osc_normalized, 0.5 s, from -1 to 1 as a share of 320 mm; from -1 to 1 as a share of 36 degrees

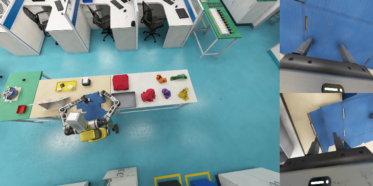R 484 -216 65, 1 24 -97, 0 97 24, 40. L 482 51 15, 0 0 -100, 0 -100 0, 84. Base. Camera -150 -611 1682, 32 -13 -94, -28 -96 4

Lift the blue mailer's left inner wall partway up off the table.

[0.002, -0.001, 0.001, -0.003, -0.005, -0.001, 0.99, 0.000, 0.000, 0.000, 0.000, 0.000, 0.000, -0.53, 0.000, 0.000, 0.000]
